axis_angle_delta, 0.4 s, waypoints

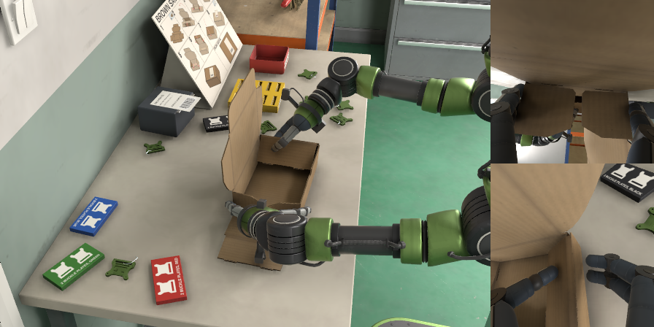R 521 -165 44, 62 19 -76, -2 -97 -26, 36, tips 0 -27 129, 12 26 131, -12 26 131. L 485 47 26, 3 -86 -50, 100 3 0, 126, tips 0 90 137, 12 -74 146, -12 -81 143. Base. Camera 278 985 868, 21 -77 -60, -97 -26 -1

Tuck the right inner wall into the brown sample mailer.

right position: 0.1 0.6 -2.0; rotation: -1.00 -0.05 0.00 22.2; gripper: 3.5; thumb: 0.0 0.1 0.0; index: 0.0 0.0 0.0; middle: 0.0 0.0 0.1
left position: 0.0 0.0 0.0; rotation: 0.32 -0.13 -0.94 0.1; gripper: 12.6; thumb: 0.0 -0.3 0.1; index: 0.0 0.2 0.1; middle: 0.0 -0.1 0.0
base: 0.0 0.0 0.0
